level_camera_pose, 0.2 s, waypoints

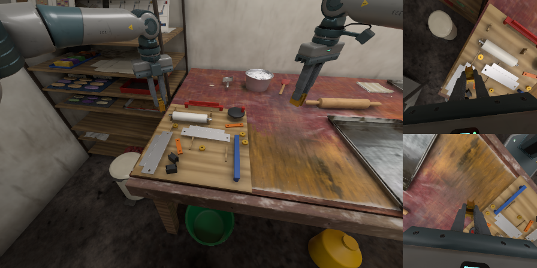R 348 277 508, 0 100 0, -91 0 -41, 21. L -166 335 561, 0 100 1, 87 0 49, 21. Base. Head 0 42. Camera 516, 0 67 74, 100 0 0
R587569377500600500409500459021 L458584390500600501587500549021 B500500500 E500500

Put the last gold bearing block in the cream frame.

R587569377500600500409500459000 L463572376500600500578500562000 E499500
